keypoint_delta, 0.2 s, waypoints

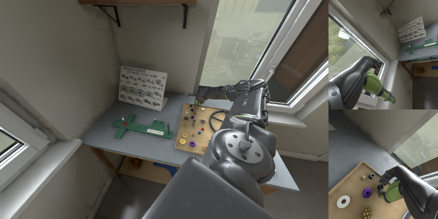R 265 585 683, 3 100 0, 21 -1 98, 21, tips 15 29 124, 24 65 125, 6 65 125, -10 40 66, -22 40 60. L -319 115 -161, -10 97 24, 35 26 -90, 96, tips 15 12 123, 21 -106 124, 4 -106 125, -13 -107 122, -28 -104 102. Base. Head -48 42. Camera 615, 0 67 74, 100 0 0

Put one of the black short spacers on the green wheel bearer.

R501510500498499495500499504t500500500i500500500m500500500r500500499l500500500 L500500499500500501500500501 B499500500
